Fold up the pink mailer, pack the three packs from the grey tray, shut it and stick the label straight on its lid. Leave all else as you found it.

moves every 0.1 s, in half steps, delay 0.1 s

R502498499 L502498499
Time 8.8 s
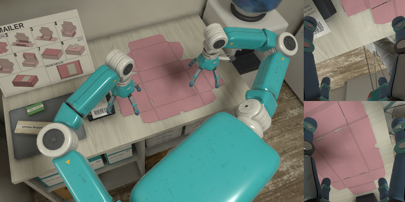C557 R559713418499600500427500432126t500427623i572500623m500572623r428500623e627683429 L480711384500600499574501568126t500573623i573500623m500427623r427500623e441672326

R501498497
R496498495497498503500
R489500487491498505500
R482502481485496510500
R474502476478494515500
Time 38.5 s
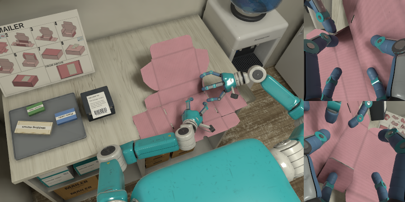C557 R563735418409541494471448580092t500447623i553500624m500552624r449500623e663731373 L556749399532539586555566450066t500540623i539500623m500461623r460500624e470742337

R475512507r500500501 Lr486500499
R522484502
R565466501r499500501
R584474518r499500500 Lt500502501
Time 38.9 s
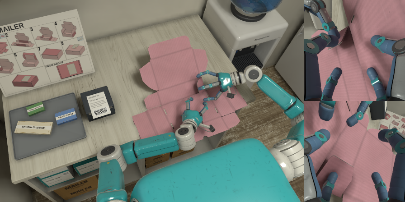C557 R566733419409541494471448580092t500447623i553500624m500552624r448500624e665730372 L556749399532539586555566450066t500540623i539500623m500461623r460500623e470742337

R586490530501498502500
R588496518497496510500
R593496493494496519500r499500500
R595492462493492528500
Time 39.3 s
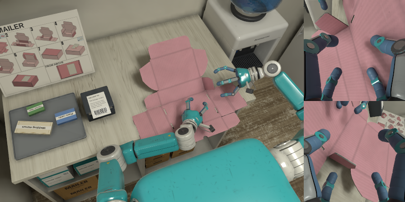C557 R586731421406534491473447581092t500447623i553500624m500552624r448500624e671730364 L556749399533539586555566449066t500540624i539500623m500461623r461500623e470742337

R584488449493492528500 Lt500502500
R548490467496494517500
hold
hold
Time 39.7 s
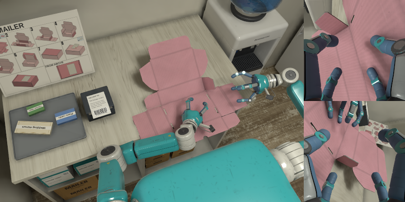C557 R597730414403521486477446581092t500447623i553500624m500552624r447500624e675733355 L556749399533539586555566449066t500540623i539500623m500461623r460500623e470742337

hold
hold
R520526456495498515500e509522450 L497494499497502499500t500504500i502500500m500498500r484500499
R540552414491494527500 L496476501494506500500t500513499i510500500m500490500r475500497
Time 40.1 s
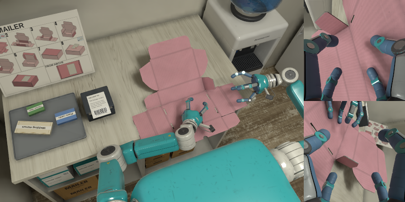C557 R599732411403517485478447582092t500447623i553500624m500552624r447500624e676735351 L556749399533540586555566448067t500541623i540500623m500460623r458500623e469741337

R550560394489494532500 L492472507490524508500t500515499i513500500m500487500r471500496
R548558394490494531500 L488482513484542515500t500509500m500489500r489500499e440428533
R543564403492494529500 L485490516481550518500r505500501e437406537
R539570415492494524500 L487490516480552520500i503500500r512500502
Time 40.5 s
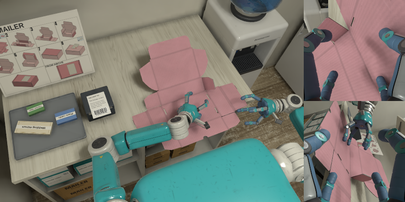C557 R609746389402493481487449585092t500447623i553500624m500552624r447500624e675746327 L554746402549552570533563430092t500554623i551500623m500448623r437500622e459727343

R526582439495494515500 L488490513482550520500t500499500
R507592463 L487492516481548518500
R478582470 L485492518479548519500e501436519
R449562466500500500500 L487492518479548519500e518466515
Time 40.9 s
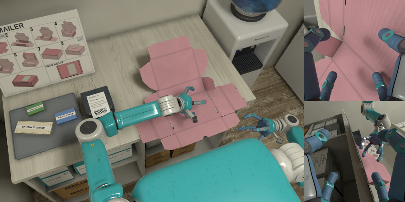C557 R611764379403486479489450586092t500447623i553500624m500552624r447500624e669752320 L551745405560569541496554416092t500553623i553500623m500448623r446500623e455708349

R417532461 L496504506485536512500
R394506457e471522468 L500516500493518505500
R384494452e471520468 L499528496
R381492451 L499528498
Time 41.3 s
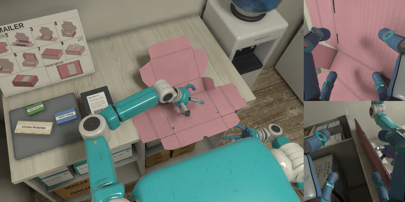C557 R589768370403486479489450586092t500447623i553500624m500552624r447500624e662757313 L550748406562574525479547415092t500553623i553500623m500448623r446500623e458708350

R382492453 L499518498501500502500
R389490454
R427474470494502496500
R471456485488502490500 Lt500502501
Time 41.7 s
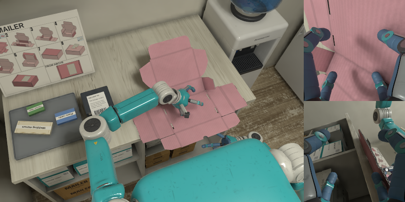C557 R567765360403487480488452587092t500447623i553500624m500552624r447500624e654762308 L550749405562574525478547415090t500551623i553500623m500448623r447500623e458709350

R495446498484502485500 Lt500503501r500500501
R496444506481504484500
R493444511479504484500m500502499 L501512502t500505500
R491446516479504484500m500504499 Lt500506500
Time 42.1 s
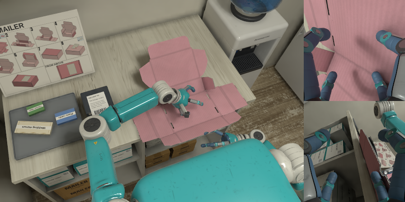C557 R566755361401496484486468594089t500447623i553500624m500549624r447500624e661758310 L550748405562575524478546414088t500548623i553500623m500448623r447500624e458708350

R488448524481504484500m500505499 Lt500508500
R485454529478506482500m500507499 Lt500509500
R482462537478506482500 Lt500510500r500500499
R479470542481506484500m500508499 Lt500511500
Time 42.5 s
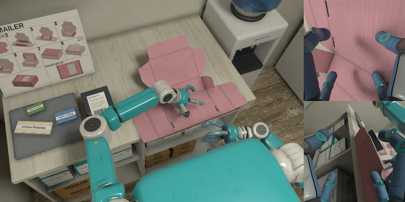C557 R563746366401506488487486598089t500447623i553500624m500549623r447500624e667754323 L550749406562575525478547414087t500548623i553500623m500448623r447500623e458708350

R479484546486504486500m500509499 Lt500512500
R485496546491502488500 Lt500513499
R511500517499502496500m500509499
R543502484503500503500m500509499 Lt500513499
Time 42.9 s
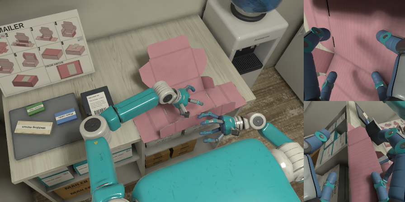C557 R561743373401512489488494599092t500447623i553500624m500552623r447500624e668752333 L550749406562574525479547414089t500550623i553500623m500448623r448500623e458708350

R570508470501500504500m500508499 L500510496t500513499r498500501
R585516477498500501500 Lt500514499
R589522492497500499500 Lt500515499
R589524505m500502499 Lt500515498
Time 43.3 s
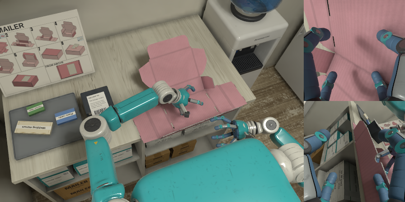C557 R577746369401511489489494599098t500447623i553500624m500558623r447500624e674746317 L550749406562574526479547415090t500551623i553500623m500448623r448500623e458709350

R590526513m500500499 Lt500515498
R585526515m500497500 Lt500515498r497500500
R555516509m500495501 Lt500515498
R520506503 Lt500516498
